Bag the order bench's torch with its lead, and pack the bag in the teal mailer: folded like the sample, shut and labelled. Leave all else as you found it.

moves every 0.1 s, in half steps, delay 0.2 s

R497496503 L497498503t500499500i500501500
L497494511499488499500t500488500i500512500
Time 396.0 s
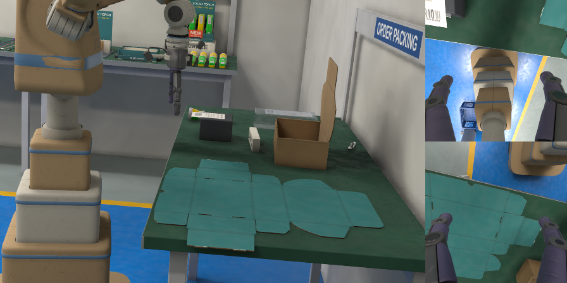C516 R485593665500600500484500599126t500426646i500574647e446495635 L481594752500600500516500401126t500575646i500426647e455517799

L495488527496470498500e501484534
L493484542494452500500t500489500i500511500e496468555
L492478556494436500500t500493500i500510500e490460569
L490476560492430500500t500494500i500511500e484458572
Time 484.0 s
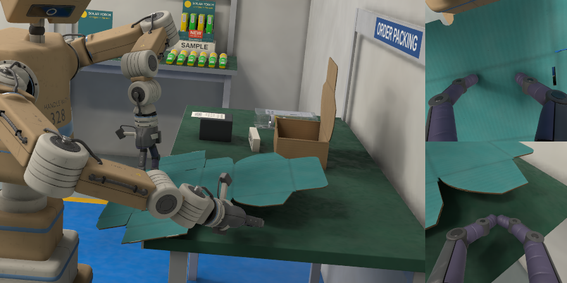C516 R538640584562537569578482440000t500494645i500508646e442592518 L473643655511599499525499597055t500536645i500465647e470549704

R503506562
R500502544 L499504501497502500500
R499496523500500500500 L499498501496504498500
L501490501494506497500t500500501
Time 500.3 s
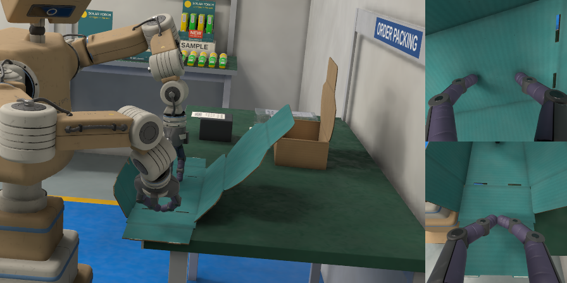C516 R485634583504571570600500494000t500495645i500508646e432576509 L490642654507600497526501597055t500536646i500464647e471551704

hold
hold
R496498501t500502499
Lt500500501i500496501
hold
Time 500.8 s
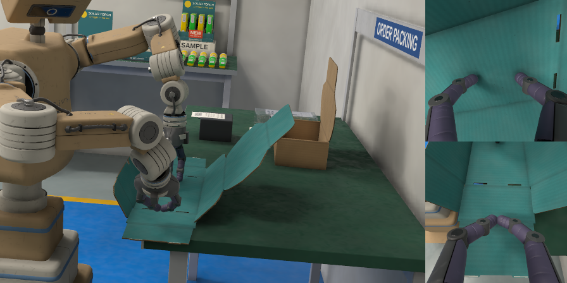C516 R485634583504571570600500495000t500495645i500508646e432576509 L490642654507600497526501597055t500536646i500465647e471552705

hold
Rt500497501i500502501
Rt500474507i500527507
Rt500440503i500559503
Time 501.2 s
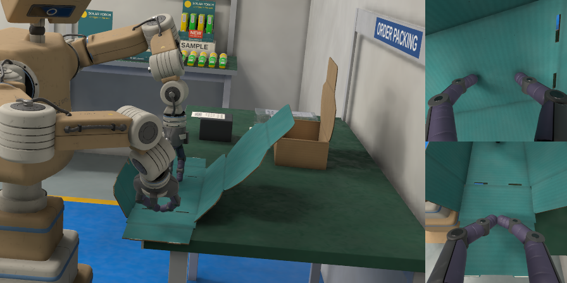C516 R485634583504571570600500495000t500494645i500508646e432576509 L490642654507600497526501597055t500536646i500464647e471552705

Rt500418487i500581488
Rt500429476i500569480
Rt500462481i500541481 Li500497501
Rt500483487i500522485
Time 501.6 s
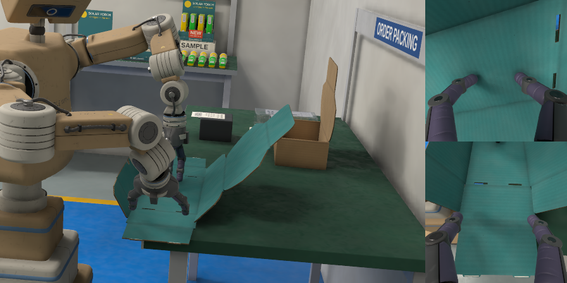C516 R485634583504571570600500495126t500426645i500571648e432576509 L490642654507600498526500597055t500536646i500464647e471551704

Rt500494494
hold
Ri500501498 Lt500501500
Rt500500499
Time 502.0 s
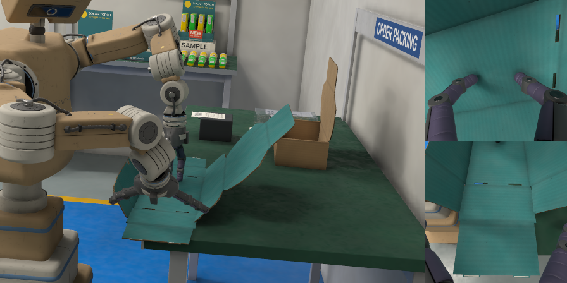C516 R485634583504571570600500495126t500398627i500602630e432576509 L490642654507600498526500597055t500536646i500464647e471551704

R500506506503500500500
R504522513506498500500
R506536521513498499500
R507546531520500498500
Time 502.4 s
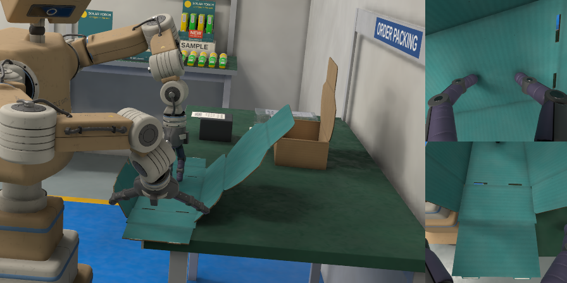C516 R485635583504570571600500495126t500398626i500602629e432576509 L490642654507600497526501597055t500536646i500464647e471552704

R507540540526500498500
R504522548533500497500
R501510554533500497500
R499502550523502498500e509526510
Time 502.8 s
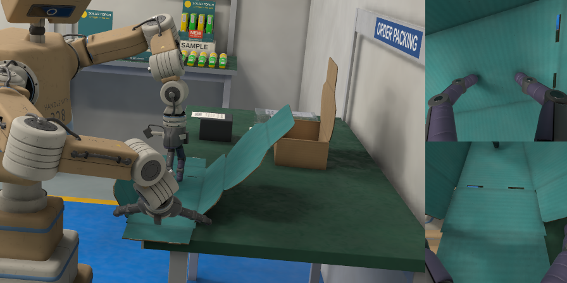C516 R487644591503557582600501496126t500398626i500602629e435583511 L490642654507600497526501597055t500536646i500464646e471552704

R501498551514502498500e518518513 Li500497501
R501496551509500498500
R499498552506500500500
R499498552i500501499
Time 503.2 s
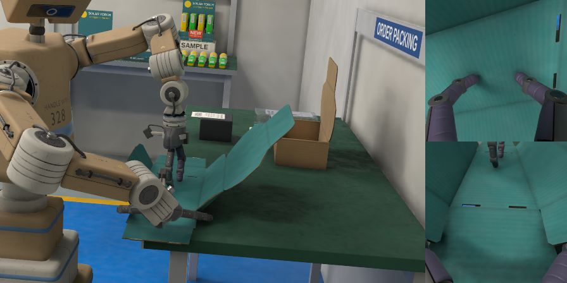C516 R488645601504544590600500496126t500398626i500602629e437589513 L490642654507600497526501597055t500536646i500465646e471552705

R499494547501502501500
R500484538504502504500
R498478524502500509500
R497476514500500508500
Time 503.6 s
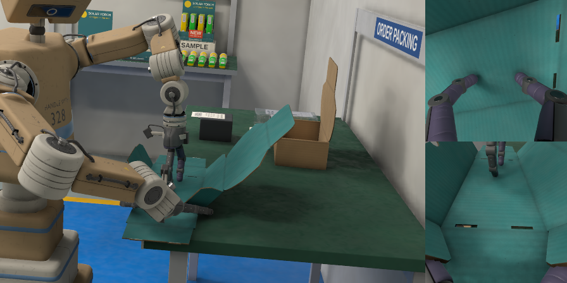C516 R488644611503541591600501496126t500398626i500602629e440592516 L490642654507600497526501597055t500536646i500464646e471552704

R497478511500500506500i500501499
R497484508500498503500
Li500495502
Lt500499500
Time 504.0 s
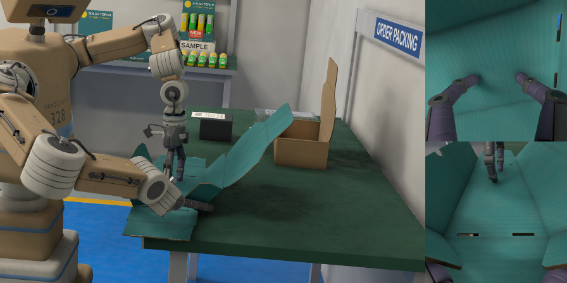C516 R488641612502540592600507495126t500398626i500603628e441592517 L490641654507600497526501597054t500537646i500466646e471551705

Li500494502
R500490506499498501500t500506504i500491507
R498484504498498504500t500512509i500480514
R498478504500498506500t500518512i500470518 Lt500498500
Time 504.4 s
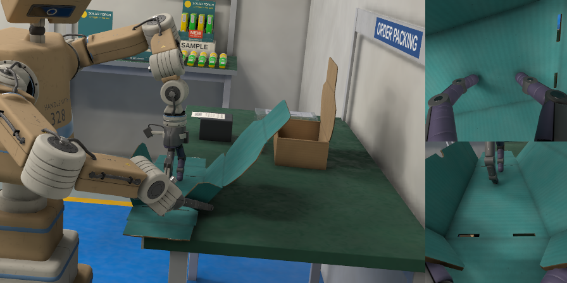C516 R488641612502540592600508495126t500398626i500603628e441592517 L490641654507600497526501597054t500537646i500466646e471551705

R497474503500498508500t500515509 Li500493503
R497478503498498507500t500514508i500472513
R496484504498496504500t500518509i500467511
R496490501t500512507i500481506 Li500492502
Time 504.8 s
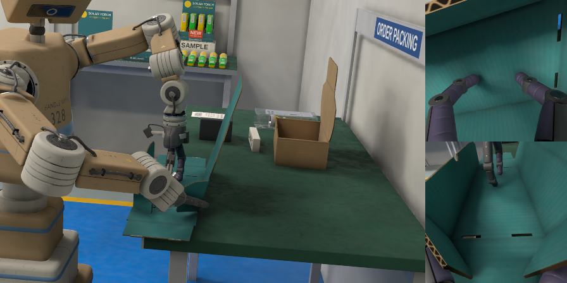C516 R488638612500540592599513494126t500412636i500588639e441591516 L490641655507600497526501597053t500536646i500466646e471551705

R496494498t500506504i500492503 Li500491502
Rt500502502i500497501
Rt500500501i500499500 L494510500503498500500t500501500
Rt500499500i500501500 Li500490502
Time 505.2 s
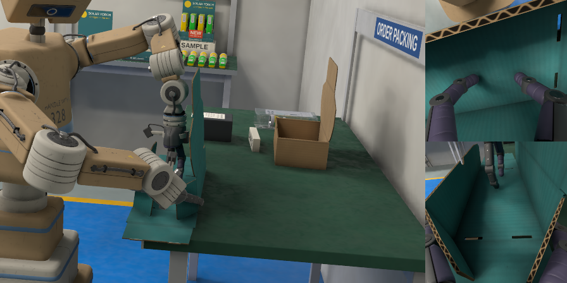C516 R488637611498540592599514496126t500416639i500581641e442590517 L490641655507600497526501597052t500535646i500466647e471551705

Rt500498499i500501500
Ri500501500
Rt500498499i500501500 Li500489501
Ri500501499 Lt500501500i500488501
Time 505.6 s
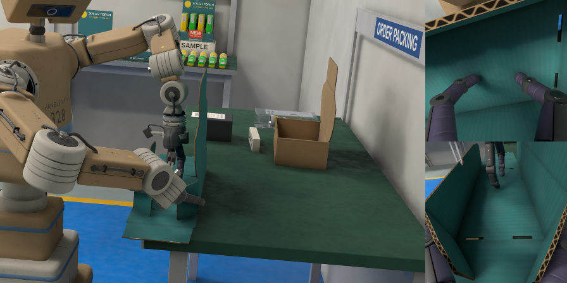C516 R487637611498540591599514496126t500413638i500586639e442590517 L490642655507600497526501597052t500536646i500467647e471552705

L496502501
L496486501i500487501
L494464503500498500500
L494436511497492500500i500501500
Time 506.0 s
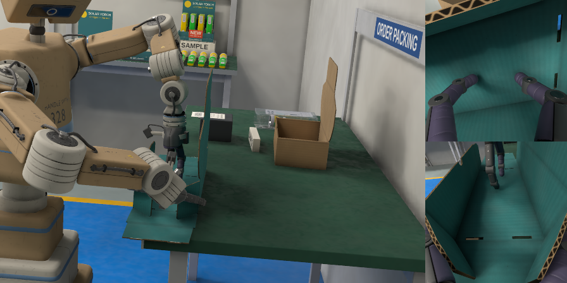C516 R487637611498540591599514496126t500411637i500587638e442590516 L490642655507600498526501597058t500536646i500462647e471551704

L496418525493480498500i500508499e484452539
L495410548485458498500i500509499e476442577
Rt500500499i500500501 L493410569477440499500e470450612
L492418580472432502500i500503500e466472626
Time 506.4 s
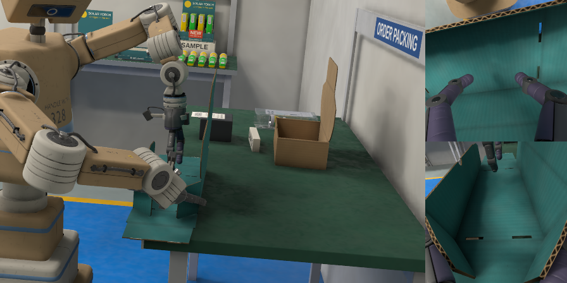C516 R487637611498540591599514496126t500411637i500588638e442590516 L490628658509599494515504599060t500536646i500460647e468544710

L494434579471430507500
Ri500499500 L498460578471430519500
Rt500500501 L501492572469434528500
L504518564469440534500
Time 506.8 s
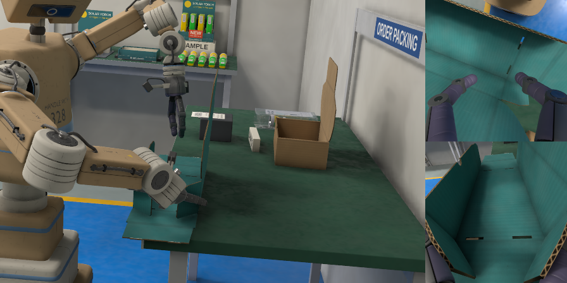C516 R487637611498541591599514496126t500411636i500589638e442590516 L489612674513597479464524590056t500536646i500464647e461537736

L506532563469444540500
L504538561468444543500
L504540561467444541500
L504542561467444541500
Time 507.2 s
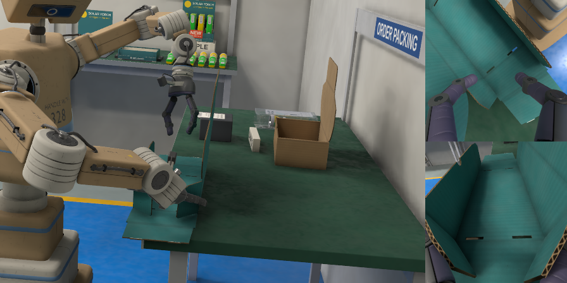C516 R487637611498541591599514496126t500410636i500589637e442590516 L490616688501591459423526558056t500536646i500464647e455549757

L505540558467446541500
L502534550472454534500
L501524537479466525500
L499512517491482514500
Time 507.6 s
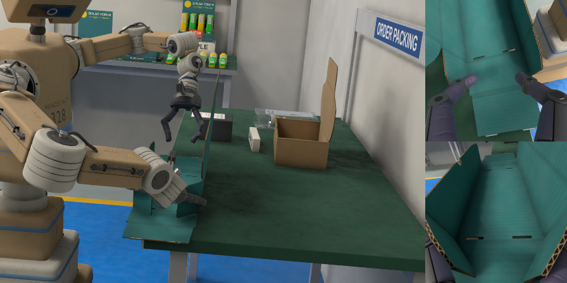C516 R487637611498541591599514496126t500410636i500589637e442590516 L491625700496578437402508516056t500536646i500464647e447564771

L498502504498494504500
hold
hold
hold
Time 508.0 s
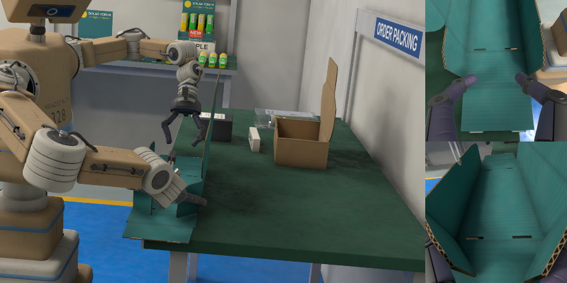C516 R487637611498541591599514496126t500410636i500589637e442590516 L491627703497573432400500504056t500536646i500464647e442569775

hold
Lt500504501i500496501
Lt500523501i500478501
Lt500545494i500453494
Lt500555483i500446486
Lt500543479i500454480
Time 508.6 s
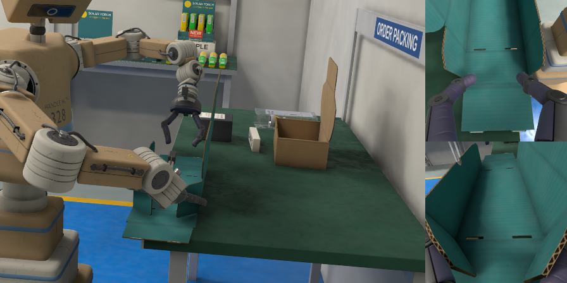C516 R487637611498541591599514496126t500410636i500589637e442590516 L491627703497573432400500504067t500543647i500459648e442569775

Li500473484
Lt500510492
Lt500510492
hold
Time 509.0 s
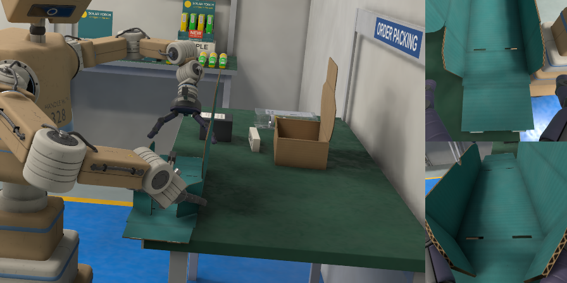C516 R487637611498541591599514496126t500410636i500589637e442590516 L491627703497573432400500504126t500591634i500403632e442569775

hold
L499500499497500500500t500499500i500501501
L498516489492500500500t500495504i500506504
L498534477484500501500
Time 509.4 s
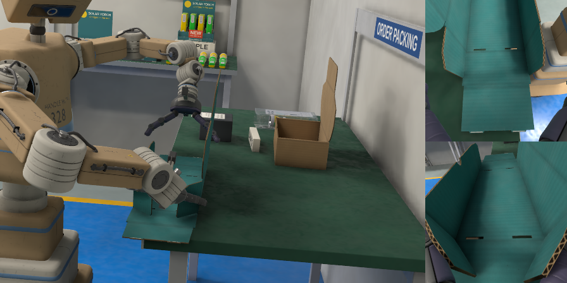C516 R487637611498541591599514496126t500410636i500589637e442590516 L491627703497573432400500504126t500601626i500398629e442569775

L497550467474500502500t500495505i500505503
L497558462467498500500t500496504i500505503
L497546467463498501500t500498502i500501501
L497530476463498501500t500497502i500505503
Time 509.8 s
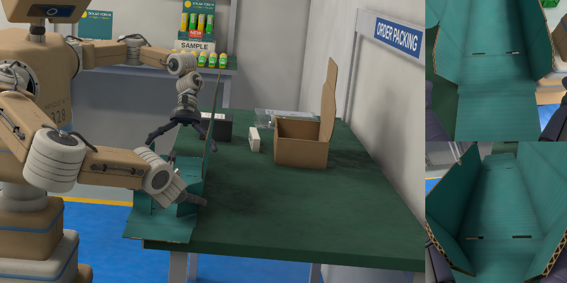C516 R487637611498541591599514496126t500410636i500589637e442590516 L491634698496565424400499505126t500597630i500404633e442575775

L496512487477500499500i500502501
Lt500496502i500504502
Lt500496503i500505503
Lt500495503i500506504
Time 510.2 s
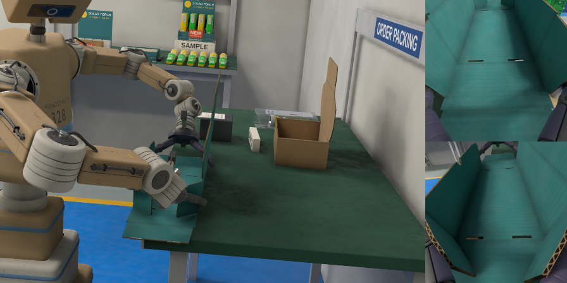C516 R487637611498541591599514496126t500410636i500589637e442590516 L491641693496546411400500504126t500593633i500407635e442585775

Lt500502499i500499499
hold
Lt500501500i500499500
L497498500497500500500t500490508i500501500
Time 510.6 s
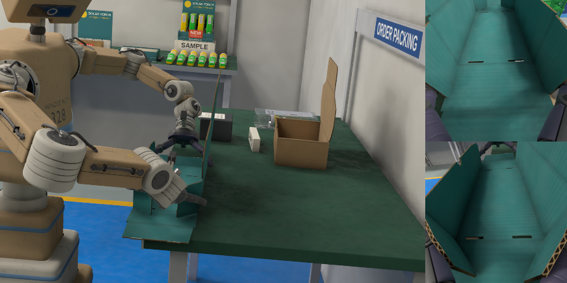C516 R487637611498541591599514496126t500410636i500589637e442590516 L491641693496546411400500504126t500589636i500411637e442585775

Lt500489508i500501500
L499496501497500500500t500492506
Lt500500499i500507504
L499496501t500501498i500509505
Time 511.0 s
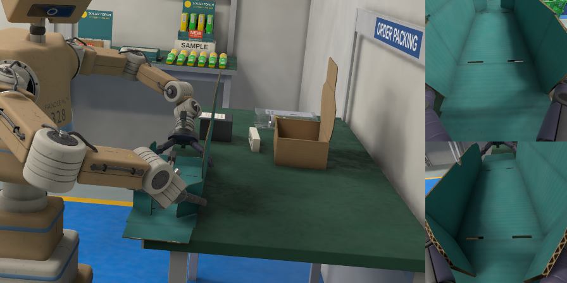C516 R487637611498541591599514496126t500410636i500589637e442590516 L491641693496545411400500504126t500585640i500410636e442585775

L500496503t500499499i500510506
L498494504t500498501
Li500505503
hold
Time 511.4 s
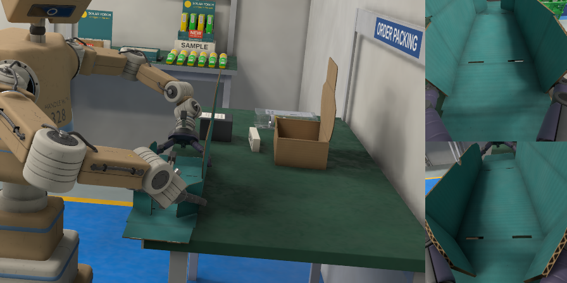C516 R487637611498541591599514496126t500410636i500589637e442590516 L491641693496544410400500504126t500584640i500416639e441585775

L499496501t500498501i500503502
Li500503502
L499496499t500498501i500503502
Lt500497501i500504502
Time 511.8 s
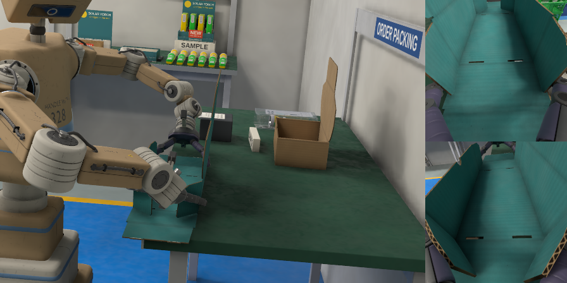C516 R487637611498541591599514496126t500410636i500589637e442590516 L491640694496544410400500504126t500582641i500420642e441585775

Lt500496502i500505502
L497498497i500506503
L496498496t500493504i500510505
Lt500488506i500515506
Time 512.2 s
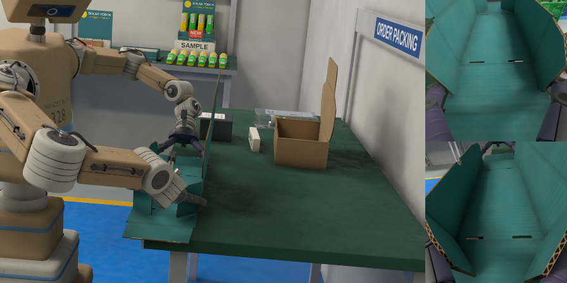C516 R487637611498541591599514496126t500410636i500589637e442590516 L491640694496544410400500504126t500579642i500422643e441585775

L497496497t500487506i500515506
L499498496t500489505i500514505
L499498493t500491503i500513504
L498498491t500491502i500513503
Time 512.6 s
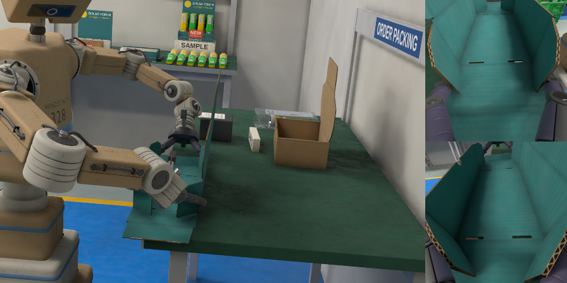C516 R487637611498541591599514496126t500410636i500589637e442590516 L491640693496544410400500504122t500571647i500432648e441585775

L496498493t500491501i500513502
L498498491t500493500i500511501
L498498491t500494500i500509500
L498498491t500500499i500500499
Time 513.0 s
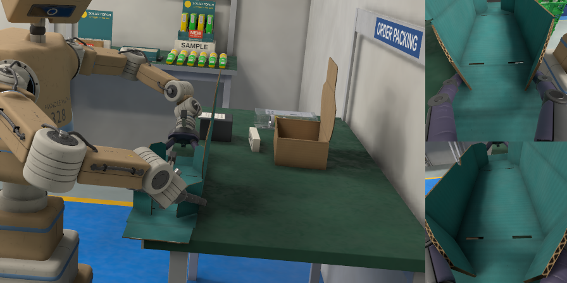C516 R487637611498541591599514496126t500410636i500589637e442590516 L491640692496544410400500504102t500561650i500442651e441585775

L498498489t500502498i500496497e509496495
L496498487t500500498i500498498
L498496486t500497499i500501498
L498496486t500495499i500504499
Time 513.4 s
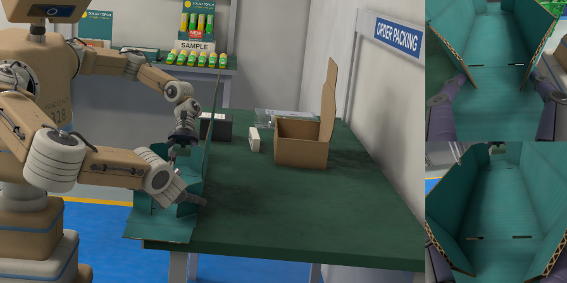C516 R487637611498541591599514496126t500410636i500589637e442590516 L491640691496544410400500505098t500560648i500445650e442585774

L498496483t500494500i500506500
L498496477t500494500i500506500
L497494470i500505500
L496492466497498500500t500496500i500505500
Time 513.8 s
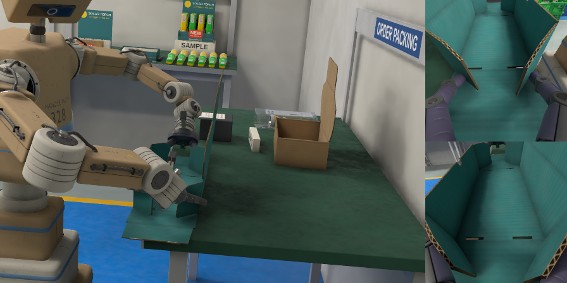C516 R487637611498541591599514496126t500410636i500590636e442590516 L491640688496544410400500504094t500557647i500446648e443585774

L496492463t500496500i500505500
L497492459497500500500t500494500i500507500
L496490452t500493499i500508499
L495490447t500491499i500510499
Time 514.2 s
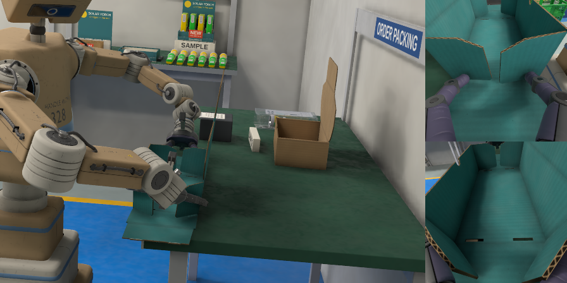C516 R487637611498541591599514496126t500409635i500591636e441590516 L490640682497543410400500504083t500552647i500452648e445586773

L495490447t500490499i500511498
L497490449t500490499i500512498
L495490450t500486499i500515498
L495490450t500486498i500516497e528500474
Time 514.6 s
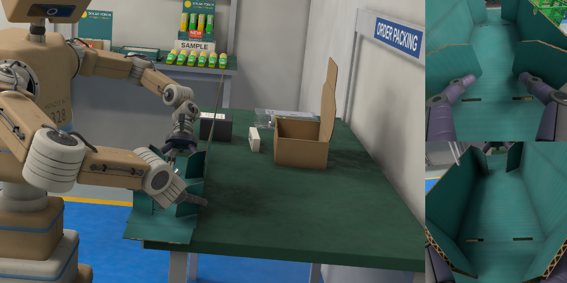C516 R487637611498541591599514496126t500409635i500591636e442590516 L490638672496543410400500504062t500541646i500463646e449588769

L496492452t500486498i500516497
L497492464
L496496484t500499501i500501501
Lt500504502i500493503
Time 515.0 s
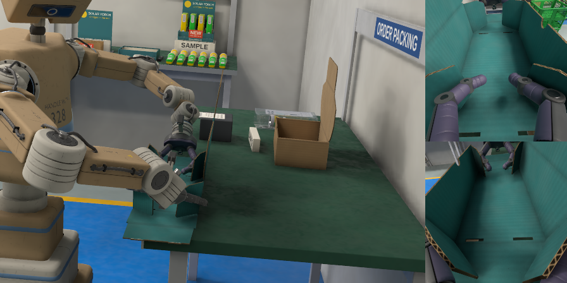C516 R487637611498541591599514496126t500409635i500591636e442590516 L490637661496543410400500504027t500525644i500481643e454589764

Lt500506502i500490503
Lt500506501i500491502
Li500493501
Lt500504500i500494501
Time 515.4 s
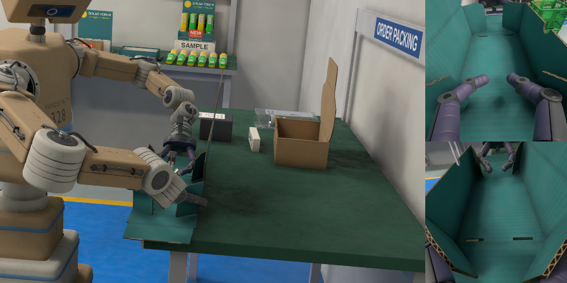C516 R487637611498540591599514496126t500409635i500591636e442590516 L489637659496543410400500504027t500524645i500480645e454589763

hold
Li500496501
hold
L498494510
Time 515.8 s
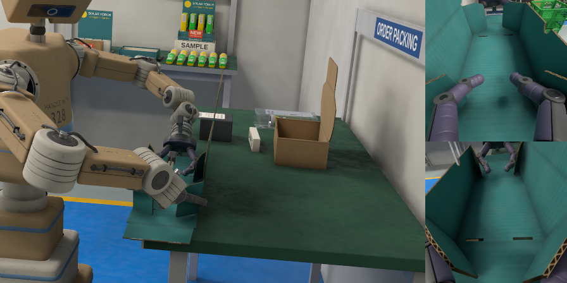C516 R487637611498541591599514496126t500409635i500591636e442590516 L490637659496543410400500504038t500529645i500474646e454589763

L499490531t500502501i500498500
L501484554i500498500
L503480574
L503480586
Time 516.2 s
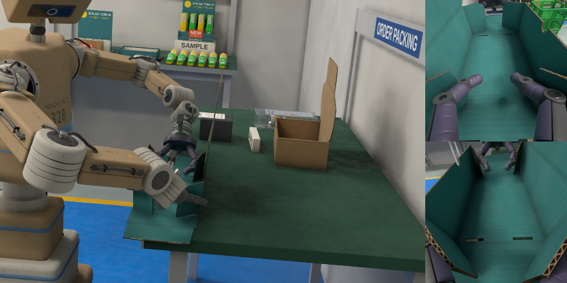C516 R487637611498540591599514496126t500409635i500591636e442590516 L490636662496543410400500504041t500530645i500472646e453589765

L503486589
L502494585i500499500
L500500571i500498500
L501500551
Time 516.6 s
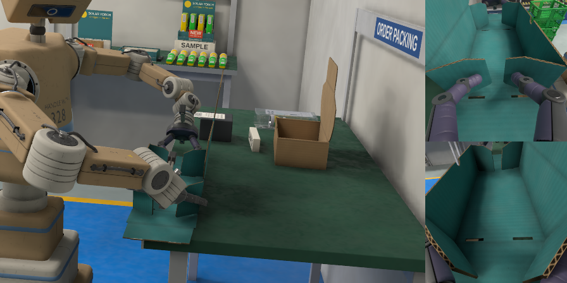C516 R487637611498540591599514496126t500409635i500591636e442590516 L490633680497543410400500504043t500531646i500471646e444585773

L500498524
hold
hold
L497498500
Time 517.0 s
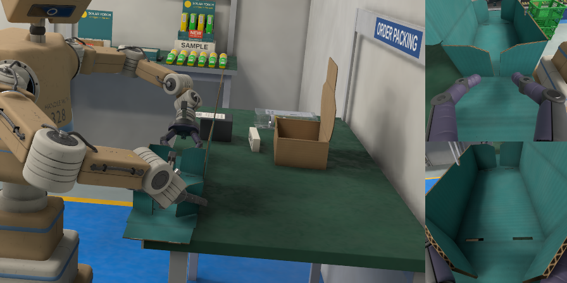C516 R487637611498541591599514496126t500409636i500591636e442590516 L491633691497542409400500504045t500531646i500469646e440583776

hold
L499498501
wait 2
L497498500499500499500t500506500i500494500
Lt500518500i500482500
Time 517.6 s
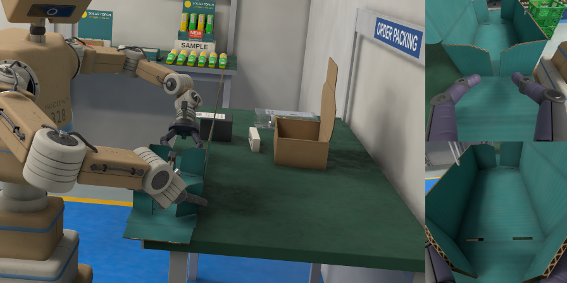C516 R487637611498541591599514496126t500409636i500590636e442590516 L491633691496543410400500504045t500531646i500469646e440583776

Lt500527500i500471500
Lt500535500i500464500
Lt500537494i500465495
Lt500537486i500462486
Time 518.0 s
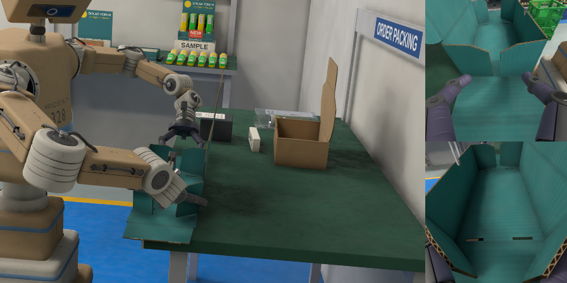C516 R487637611498541591599514496126t500409636i500590636e442590516 L491633691497542409400500504086t500552647i500449647e440583776

Lt500529483i500467483
Lt500520485i500476485
hold
Lt500506495
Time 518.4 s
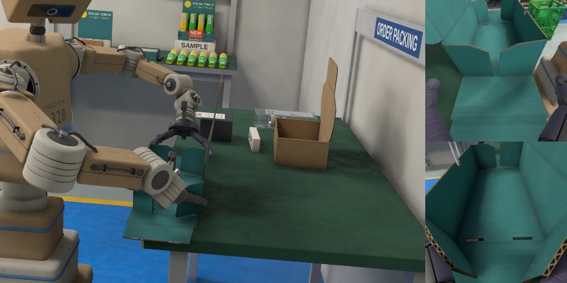C516 R487637611498541591599514496126t500409636i500590636e442590516 L491633691497542409400500504126t500595633i500405635e440583776

Lt500501498
L497498497t500496503i500503502
L498502486500500503500t500496502i500504503
L498506474500500506500t500496503i500503502
L497510464500498508500t500497502i500506504
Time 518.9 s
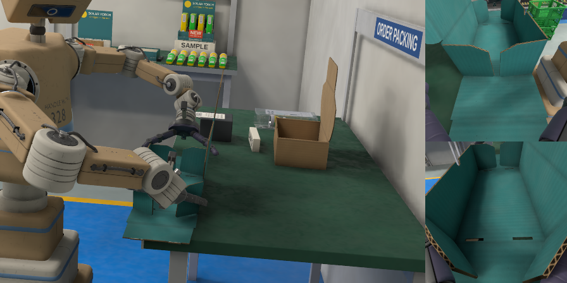C516 R487637611498541591599514496126t500409636i500590636e442590516 L491633691497542409400500504126t500601627i500400630e440583776

L495514456500498511500t500500501i500501500
L495512456500498511500t500500501i500499499
L496510457498498510500t500501499
L497502464498500507500
